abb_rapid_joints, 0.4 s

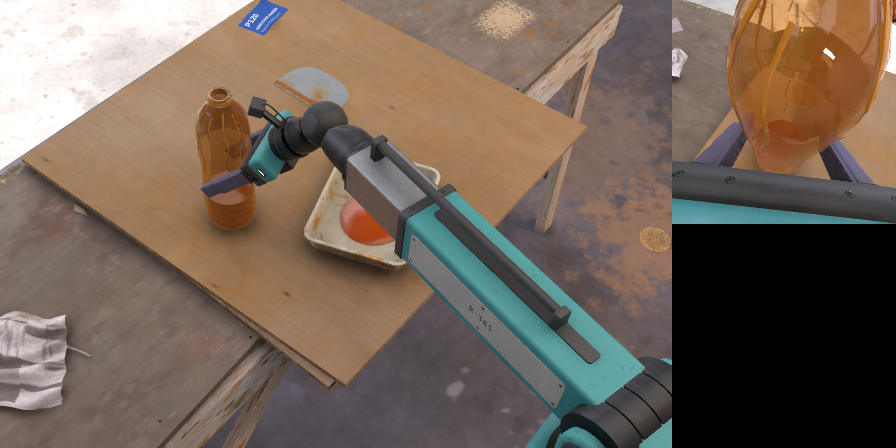R joints 13 91 114 29 -53 138, 851 -76 150, 68 24 -69, 33 -94 0, 88. Torso joints 659. Camera 7 641 1343, 40 -49 -77, -76 -65 2
MoveAbsJ [12.7,90.7,113.8,28.8,-52.8,138.1], vmax, fine, tool0;
g_MoveTo 88.0;
Set_torso [658.7];

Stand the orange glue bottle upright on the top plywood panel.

MoveAbsJ [12.7,89.8,114.6,29.1,-52.0,137.6], vmax, fine, tool0;
g_MoveTo 84.7;
